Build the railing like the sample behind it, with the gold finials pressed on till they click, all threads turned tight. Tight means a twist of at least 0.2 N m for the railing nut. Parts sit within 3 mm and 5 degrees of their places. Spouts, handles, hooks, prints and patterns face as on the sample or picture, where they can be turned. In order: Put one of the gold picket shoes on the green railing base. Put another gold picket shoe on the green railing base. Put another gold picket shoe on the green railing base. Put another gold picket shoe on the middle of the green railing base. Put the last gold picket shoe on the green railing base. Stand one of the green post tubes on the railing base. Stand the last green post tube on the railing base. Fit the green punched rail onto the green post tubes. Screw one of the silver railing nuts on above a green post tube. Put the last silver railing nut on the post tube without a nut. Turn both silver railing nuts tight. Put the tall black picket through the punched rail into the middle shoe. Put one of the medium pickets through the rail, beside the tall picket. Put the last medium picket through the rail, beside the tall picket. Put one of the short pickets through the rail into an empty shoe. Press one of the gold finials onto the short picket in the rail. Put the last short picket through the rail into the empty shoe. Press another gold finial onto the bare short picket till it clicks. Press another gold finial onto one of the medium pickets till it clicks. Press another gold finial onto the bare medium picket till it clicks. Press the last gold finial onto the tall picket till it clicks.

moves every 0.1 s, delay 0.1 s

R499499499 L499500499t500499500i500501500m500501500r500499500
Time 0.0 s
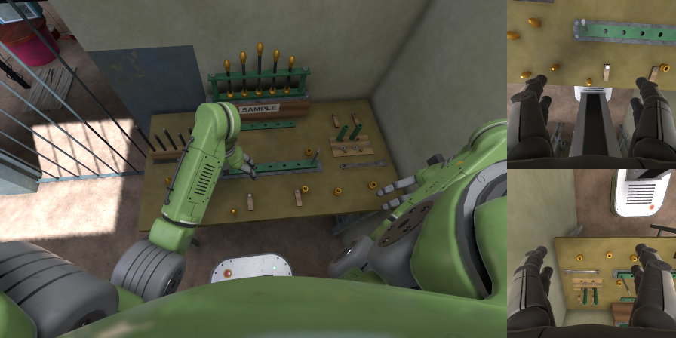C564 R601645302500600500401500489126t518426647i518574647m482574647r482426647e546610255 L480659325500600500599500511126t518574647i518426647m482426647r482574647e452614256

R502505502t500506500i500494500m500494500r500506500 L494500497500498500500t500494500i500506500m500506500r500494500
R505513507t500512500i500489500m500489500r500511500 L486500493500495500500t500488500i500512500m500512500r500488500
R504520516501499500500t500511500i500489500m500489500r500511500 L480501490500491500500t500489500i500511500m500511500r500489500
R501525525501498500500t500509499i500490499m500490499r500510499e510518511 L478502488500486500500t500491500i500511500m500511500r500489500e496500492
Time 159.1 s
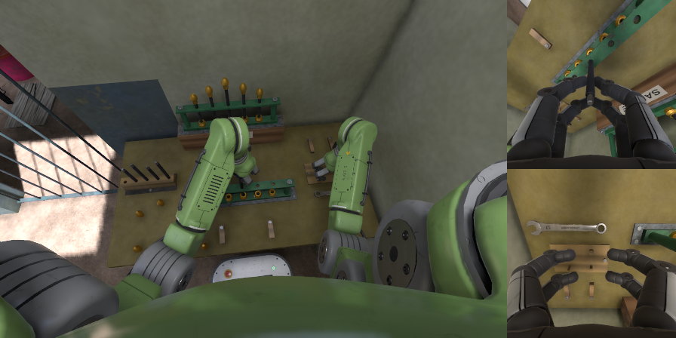C564 R567691339500600499401500486041t519472631i518529631m482528631r482472631e548638265 L490669330509599511422500563005t518509646i518488646m482495645r482505645e453628256

L500511499
L499511498
L499509499
L499506499
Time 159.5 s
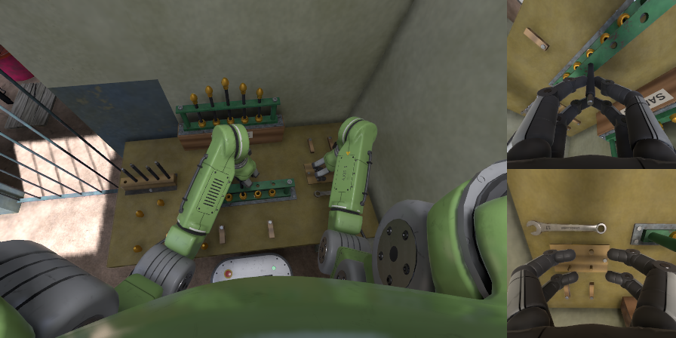C564 R567691339500600499401500486041t519472631i518529631m482528631r482472631e548638265 L490675330509599511422500563005t518509646i518488646m482495645r482505645e453630255

L500503499
hold
hold
L499499499
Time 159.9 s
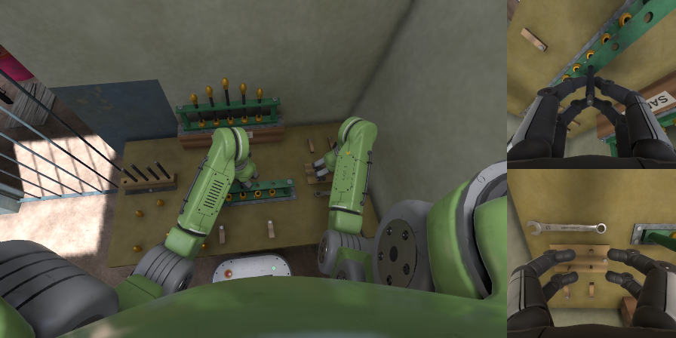C564 R567691339500600499401500486041t519472631i518529631m482528631r482472631e548638265 L490677330509599512422500563005t518509646i518488646m482495645r482505645e452630255

hold
L499500499t500487494i500521490m500517491r500483491
Lt500496498i500507497m500506497r500494497
Lt500501500i500499500m500499500r500501500
L500501499t500501500i500499500m500499500r500501500
Lt500501500i500498500m500499500r500501500
Lt500502500i500498500m500498500r500502500
L500498499t500506500i500495500m500493500r500507500
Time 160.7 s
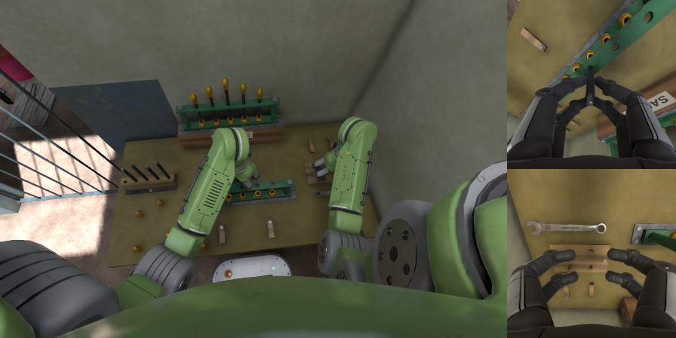C564 R567691339500600499401500486041t519472631i518529631m482528631r482472631e548638265 L491677330509599511422500563010t518511647i518485647m482492646r482508646e452631255

L501490501t500508500i500492500m500489501r500511501
L504482506i500495500m500490501r500510501
L507486516i500499500
L506493524m500497500
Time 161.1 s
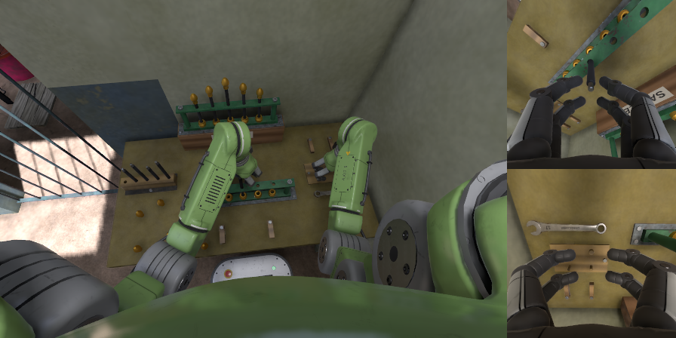C564 R567691339500600499401500486041t519472631i518529631m482528631r482472631e548638265 L492672333509599512422500563024t518519647i518479647m482482647r482518646e453629257

L490496527t500501500
L471496526r500501500
L457495524
L451495522
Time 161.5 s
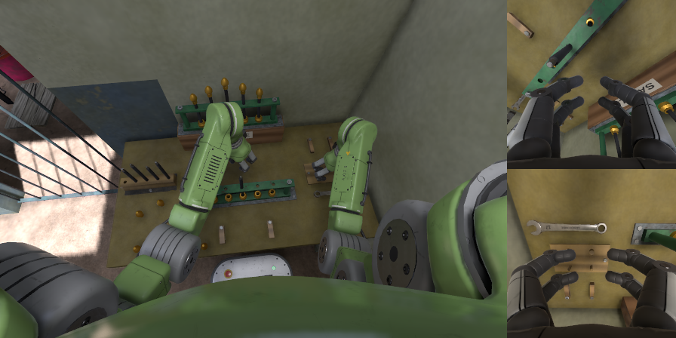C564 R567691339500600499401500486041t519472631i518529631m482528631r482472631e548638265 L485671344509599511422500563024t518520647i518480647m482480646r482520647e455627265

L448494520
L447495515500499500500
L447495510
L446495504
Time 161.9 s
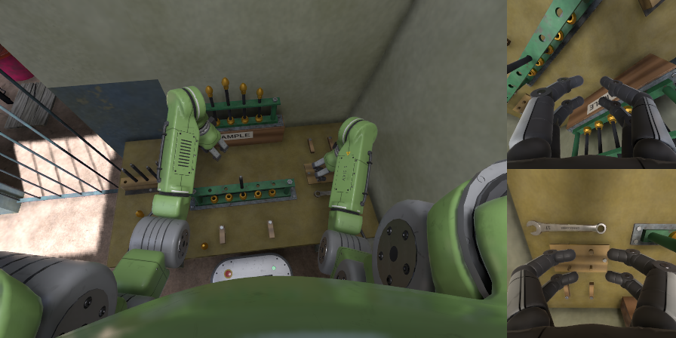C564 R567691339500600499401500486041t519472631i518529631m482528631r482472631e548638265 L462669353510599511422501562024t518520647i518480647m482480646r482520647e450625271

L446495497
R500499499 L446496492
Re500501501 L446495489501499501500e486494494
L447496487
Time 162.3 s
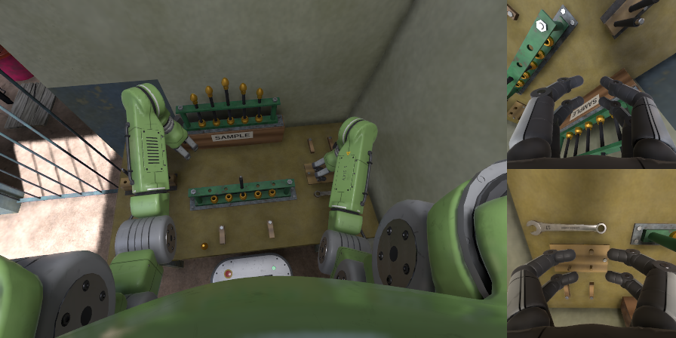C564 R567691339500600499401500486041t519472631i518529631m482528631r482472631e548638265 L438667352510599512422501562024t518520647i518480647m482480646r482520647e444624271

L454498487
L463502490
L478510494
L491516497
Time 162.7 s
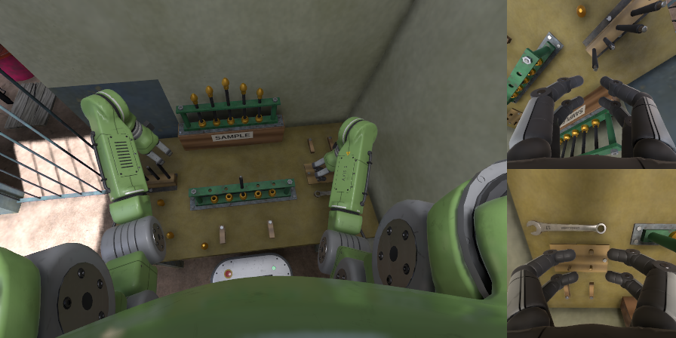C564 R567691339500600499401500486041t519472631i518529631m482528631r482472631e548639265 L420667348510599512421500562024t518520647i518480647m482480646r482520647e439622269

L498512499
L500505499
hold
hold
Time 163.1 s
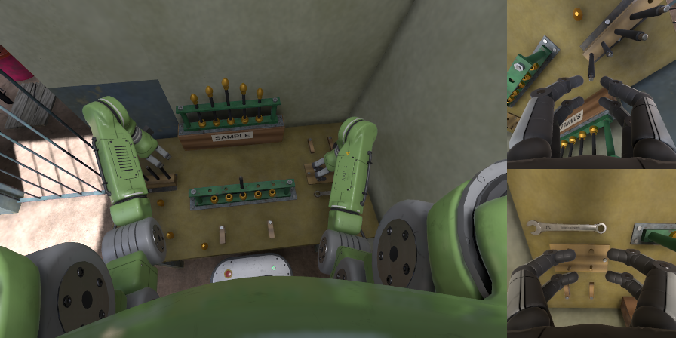C564 R567691339500600499401500486041t519472631i518529631m482528631r482472631e548639265 L418672347509599512421500562024t518520647i518480647m482480646r482520647e438624268

hold
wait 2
L501499500
hold
hold
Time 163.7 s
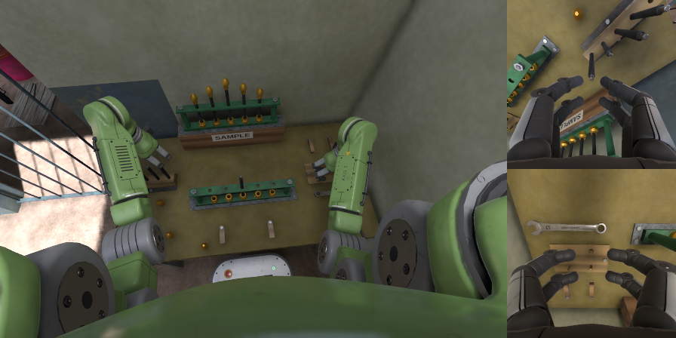C564 R567691339500600499401500486041t519472631i518529631m482528631r482472631e548639265 L419672348509599512421500562024t518520647i518480647m482480646r482520647e439624268

hold
L501509499500499500500t500495500i500505500m500505500r500495500
L501517499
L500515499t500495500i500505500m500505500r500495500
L500509499t500495500i500505500m500505500r500495500
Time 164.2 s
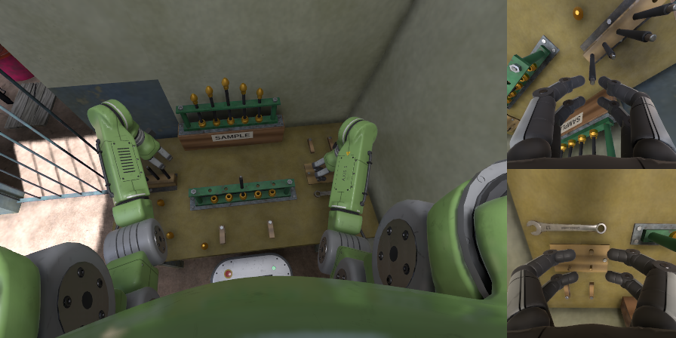C564 R567691339500600499401500486041t519472631i518529631m482528631r482472631e548639265 L419676348509599512421500561017t518516647i518483647m482484647r482517647e439625268

L500504499t500495500i500505500m500505500r500495500
Lt500495500i500505500m500505500r500495500
Lt500499500i500501500m500505500r500495500
Lm500505500r500495500
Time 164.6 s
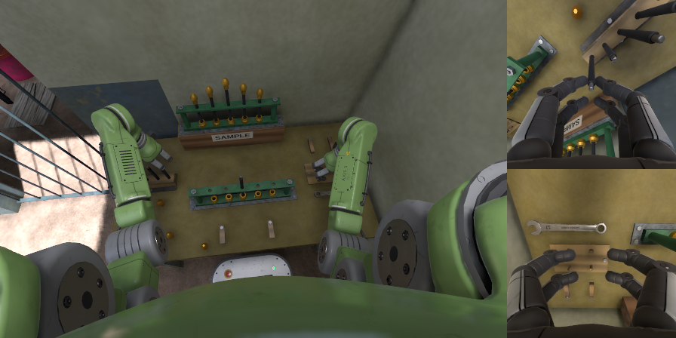C564 R567691339500600499401500486041t519472631i518529631m482528631r482472631e548639265 L419678348509599512421500561008t518511647i518487647m482489647r482511647e439626268

Lt500500499i500500499m500505500r500495500
Lt500494498i500508498m500505498r500495498
Lt500487495i500517493m500513493r500486493
Lt500482491i500526487m500522486r500478486
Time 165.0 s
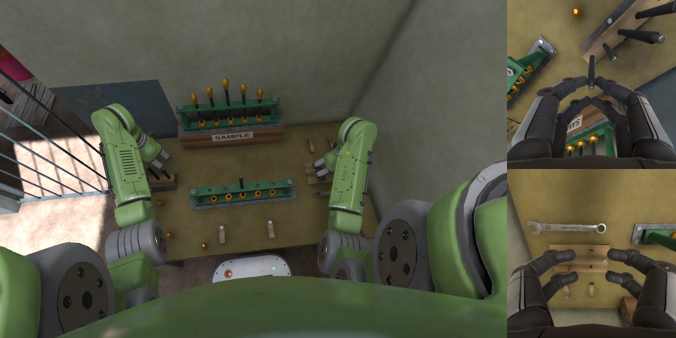C564 R567691339500600499401500486041t519472631i518529631m482528631r482472631e548639265 L419678348509599512421500561008t518511647i518487647m482493647r482507647e439626268

L500498499t500481491i500527486m500523486r500477486
L500495499
L500488499i500527486
L500480499t500485492i500524488m500519489r500481489
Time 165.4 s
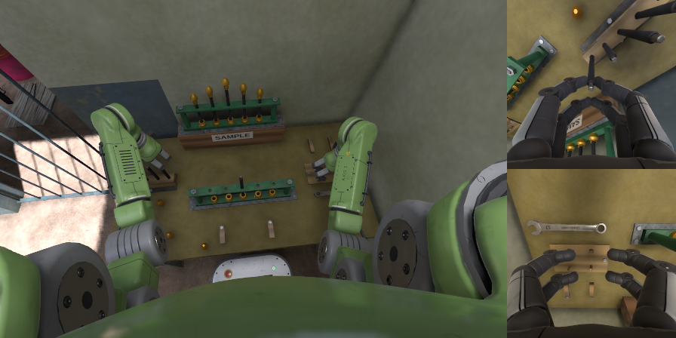C564 R567691339500600499401500486041t519472631i518529631m482528631r482472631e548639265 L419677348509599512421500561005t518509646i518488647m482495645r482505645e439626268

L500469499t500490495i500516493m500511494r500488494
L501461499t500491496i500515494m500510495r500489495
L503459499t500488495i500518492m500513493r500487493
L505463500t500486494i500520491m500516492r500484492
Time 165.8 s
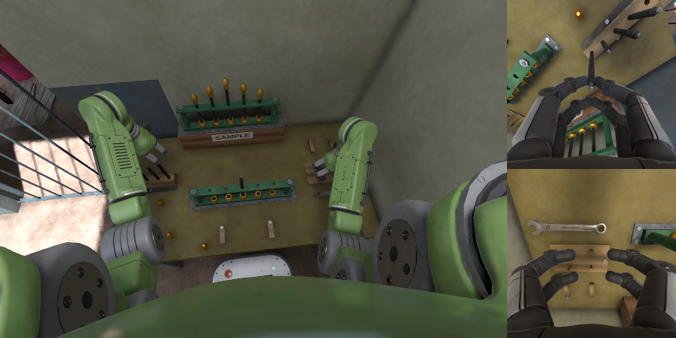C564 R567691339500600499401500486041t519472631i518529631m482528631r482472631e548639265 L419665348509599512421500561006t518510647i518488647m482494645r482505646e438622269

L512474501t500485493i500523489m500518490r500482490
L519484502t500483492i500525487m500521489r500480489
L527488503t500481491i500527485m500523487r500477487
L535488504500501499500
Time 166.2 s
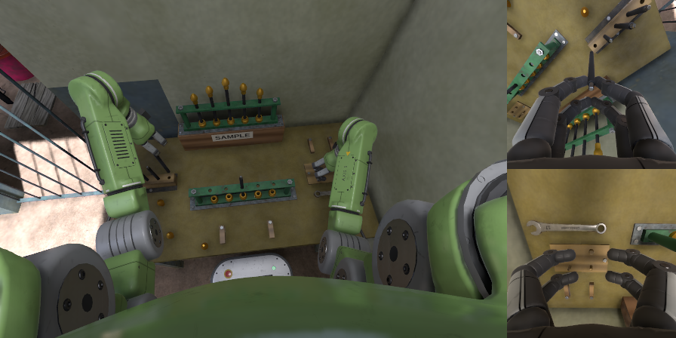C564 R567691339500600499401500486041t519472631i518529631m482528631r482472631e548639265 L424654348509599512421500561005t518510647i518489647m482495645r482505645e439617271

L543489504
L549489504
L552488502
L553487499500501500500
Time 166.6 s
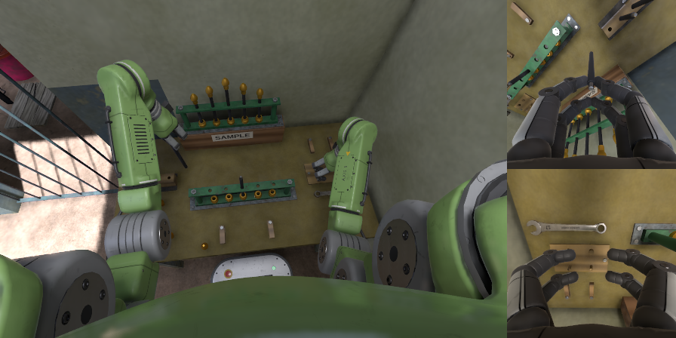C564 R567691339500600499401500486041t519472631i518529631m482528631r482472631e548639265 L445648351509599512421500562004t518509647i518489647m482495645r482505645e446616272

L553488495
Re500501501 L552488492e515490498
L551489487e514490496
Re500501501 L550489483e513490493
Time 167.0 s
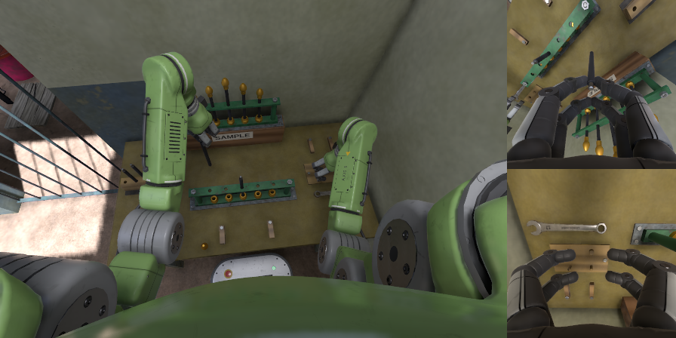C564 R567691339500600499401500486041t519472631i518529631m482528631r482472631e548639265 L466644349509599512422499562004t518509647i518489647m482495645r482505645e451613271

L548489480500501499500e512492493
L547489478e512495495
L543492477e511498495
L538497478e510501495
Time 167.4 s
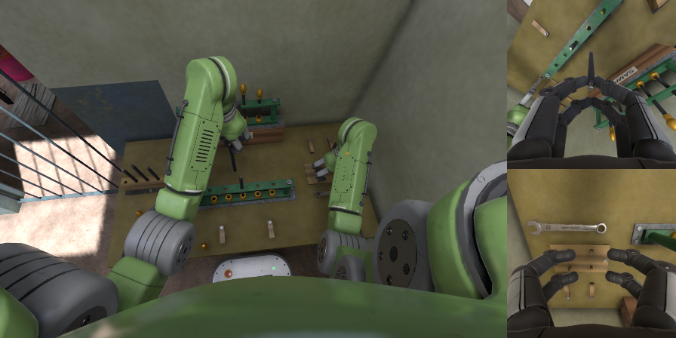C564 R567692339500600499401500486041t519472631i518529631m482528631r482472631e548639265 L487640341509599512422499563004t518509647i518489647m482495645r482505645e457611268

L531507481e507505494
L523514485e504506494
L516512489e503504495
L510505492
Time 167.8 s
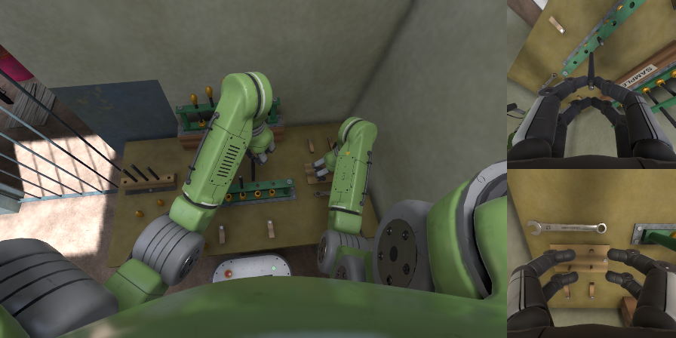C564 R567691339500600499401500486041t519472631i518529631m482528631r482472631e548639265 L502642333509599512422500563004t518509647i518489647m482495645r482505645e460612265

L505501495
hold
hold
hold
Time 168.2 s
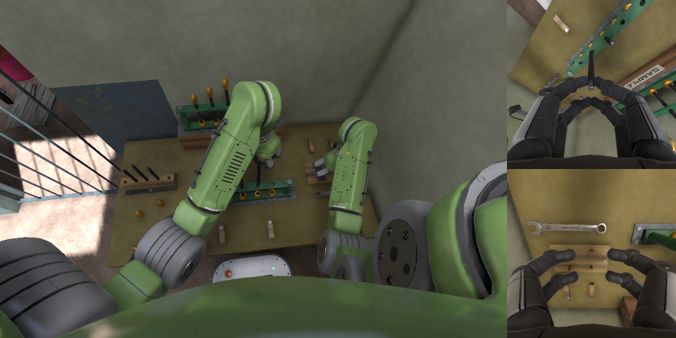C564 R567691339500600499401500486041t519472631i518529631m482528631r482472631e548639265 L505643331509599512422500563004t518509647i518489647m482495645r482505645e460613264

hold
hold
hold
hold
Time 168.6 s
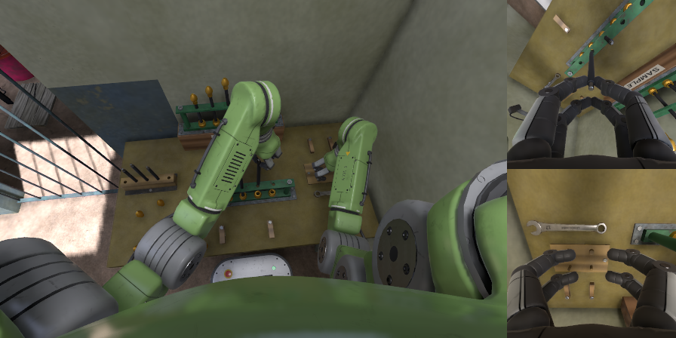C564 R567691339500600499401500486041t519472631i518529631m482528631r482472631e548639265 L505643331510599512422500563004t518509647i518489647m482495645r482505645e460613264

L498505499
L497511500
L497511500
L498509500
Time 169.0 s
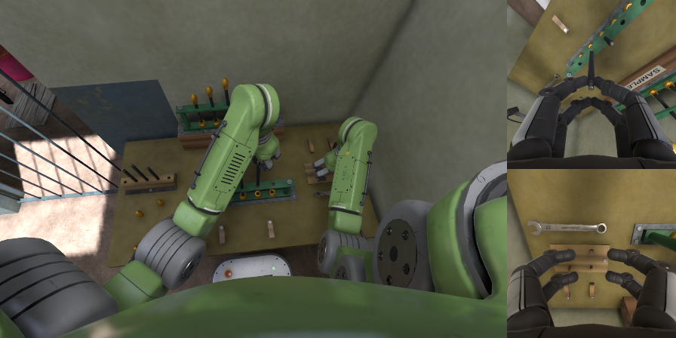C564 R567691339500600499401500486041t519472631i518529631m482528631r482472631e548639265 L504646331510599512422500563004t518509647i518489647m482495645r482505645e460614264

L499508499
L499508499
L499505499
hold
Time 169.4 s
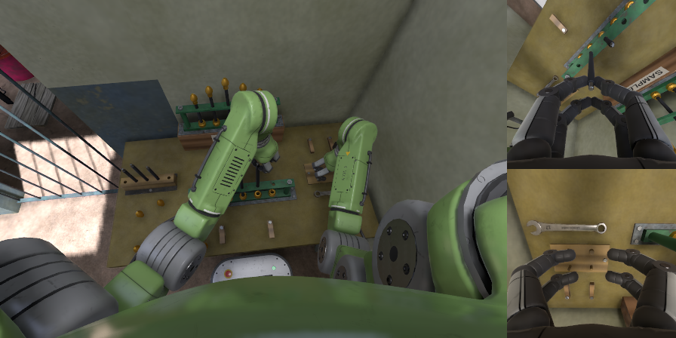C564 R567691339500600499401500486041t519472631i518529631m482528631r482472631e548639265 L504650332510599512422500563004t518509647i518489647m482495645r482505645e460617264

hold
L500508498
L500518499
L499527499
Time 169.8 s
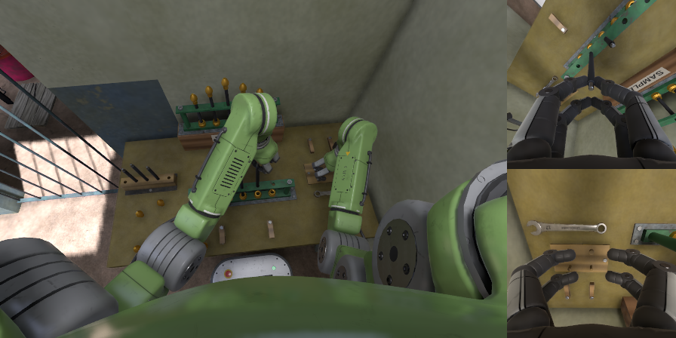C564 R567691339500600499401500486041t519472631i518529631m482528631r482472631e548639265 L504652332510599512422500563004t518509647i518489647m482495645r482505645e459618263

L499531499
L500529499
L500525499
L500520498
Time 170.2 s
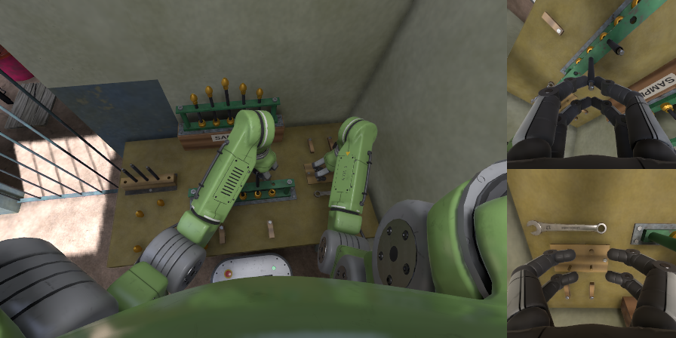C564 R567691339500600499401500486041t519472631i518529631m482528631r482472631e548639265 L504665332509599511422500563004t518509647i518489647m482495645r482505645e458624262

L499516498
L499513499
L499511499
L499510499
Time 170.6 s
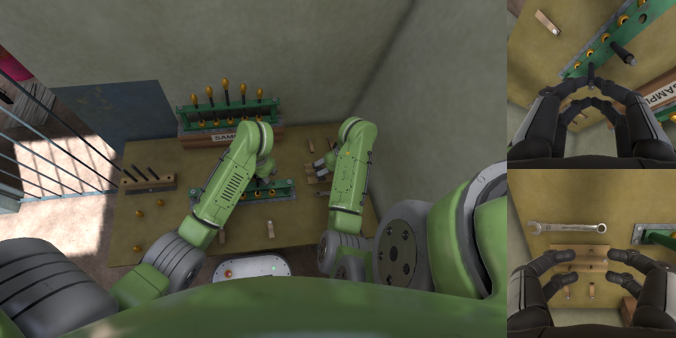C564 R567691339500600499401500486041t519472631i518529631m482528631r482472631e548639265 L504673332510599512422500563004t518509647i518489647m482495645r482505645e458627261

L499509499t501482490i499527486
L500507498
L499504499
L499501499
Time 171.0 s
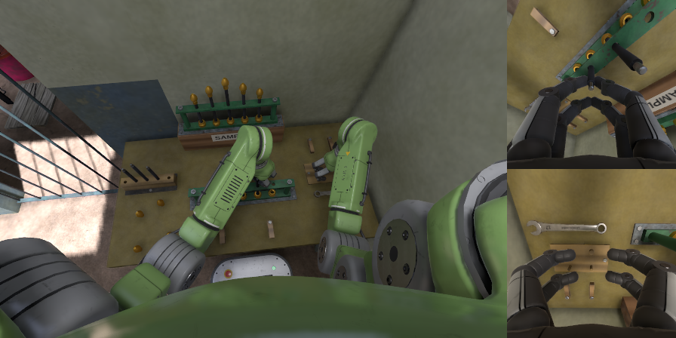C564 R567691339500600499401500486041t519472631i518529631m482528631r482472631e548639265 L505677332510599512422500563004t518509647i518489647m482495645r482505645e457628260

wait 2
L499500499t500486494i499521490m500517491r500483491
L499501499t500495498i500508497m500506497r500494497
Lt500501500i500499500m500499500r500501500
Lt500501500i500499500m500499500r500501500
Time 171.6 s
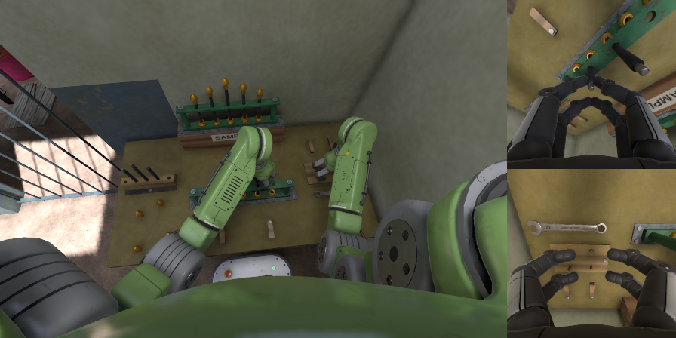C564 R567691339500600499401500486041t519472631i518529631m482528631r482472631e548639265 L504678332510599512422500563006t518510647i518488647m482494645r482506646e457628260

Lt500501500i500499500m500499500r500501500
L499499499t500502500i500498500m500498500r500502500
L500489499t500506500i500495500m500493500r500507500
L499477499t500509499i500492499m500489500r500511500
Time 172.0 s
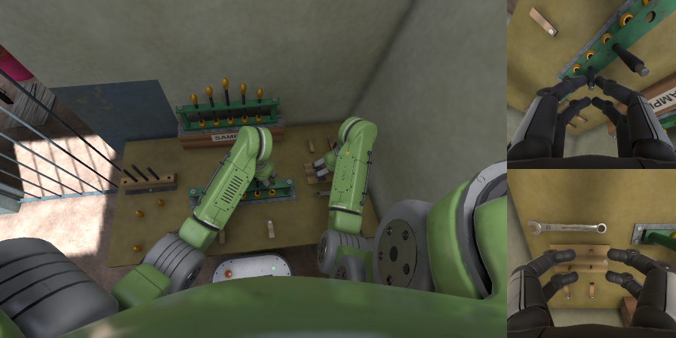C564 R567691339500600499401500486041t519472631i518529631m482528631r482472631e548639265 L504677332509599511422500563011t518513647i518485647m482492646r482508646e457628260

L497466499500499500500t500506500i500495500m500490501
L493462501t500503500i500498500r500506501
L482471507500498500500m500497501r500503501
L468484513
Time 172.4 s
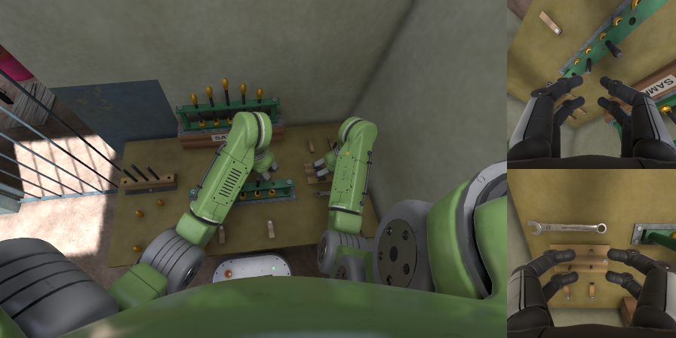C564 R567691339500600499401500486041t519472631i518529631m482528631r482472631e548639265 L502663333510599512421500562024t518520647i518480647m482481646r482518646e458624261

L458494517500498500500m500499500r500501500
L452500519500498500500
L450502519500497501500
L450502518
